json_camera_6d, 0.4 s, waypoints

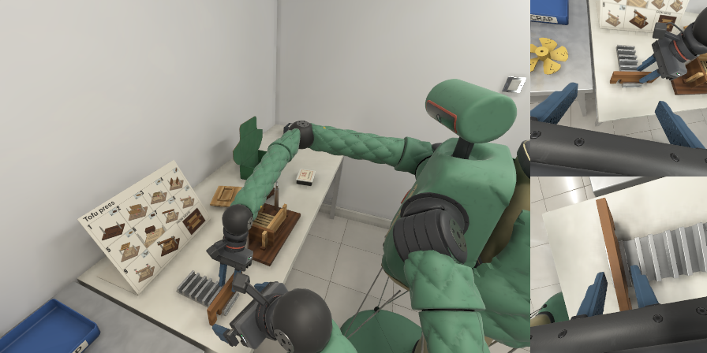R -111 326 801, -15 97 19, -90 -21 38, 34. L -52 279 561, -51 31 80, 67 -43 60, 110. Base. Camera 753, 0 -87 -50
{"right": {"position": [-0.111, 0.326, 0.801], "rotation": [-0.405, 0.113, -0.907, -0.902, -0.213, 0.376], "gripper": 0.034}, "left": {"position": [-0.052, 0.279, 0.561], "rotation": [-0.533, -0.846, -0.017, 0.672, -0.435, 0.600], "gripper": 0.110}, "base": [0.000, 0.000, 0.000]}

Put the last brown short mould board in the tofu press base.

{"right": {"position": [-0.110, 0.331, 0.806], "rotation": [-0.406, 0.113, -0.907, -0.901, -0.214, 0.376], "gripper": 0.034}, "left": {"position": [-0.052, 0.279, 0.561], "rotation": [-0.532, -0.847, -0.017, 0.672, -0.434, 0.600], "gripper": 0.110}, "base": [0.000, 0.000, 0.000]}
